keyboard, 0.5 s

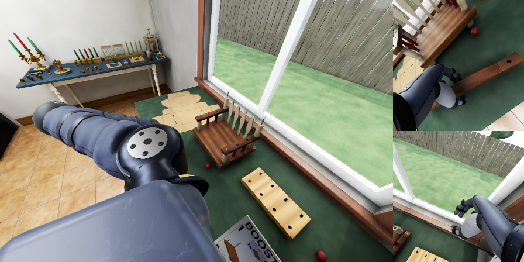R 515 132 226, -17 92 35, 86 -3 51, 26, tips 15 26 124, 24 67 125, 6 67 125, -10 40 66, -21 39 60. L -136 646 456, -16 98 -7, -93 -18 -33, 37, tips 15 -21 124, 24 -72 126, 7 -73 125, -10 -40 66, -21 -39 59. Base. Head 66 46. Camera 684, 0 72 69, 100 0 0

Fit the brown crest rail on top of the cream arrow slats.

L> x17 thumb 0 -9 0 index 0 9 0 middle 0 7 0
